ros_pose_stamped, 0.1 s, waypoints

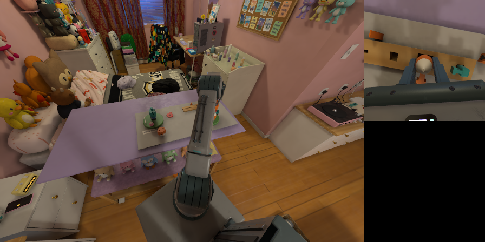R 518 -523 44, 29 -2 -96, -5 -100 0, 31. Camera -12 103 680, 55 -40 -73, -59 -81 0
pose: {position: {x: 0.5180, y: -0.5229, z: 0.0438}, orientation: {x: 0.989, y: -0.025, z: 0.146, w: 0.004}}
gripper: {position: 0.0314}

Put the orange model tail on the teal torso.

pose: {position: {x: 0.5183, y: -0.5208, z: 0.0676}, orientation: {x: 0.989, y: -0.030, z: 0.146, w: 0.005}}
gripper: {position: 0.0184}
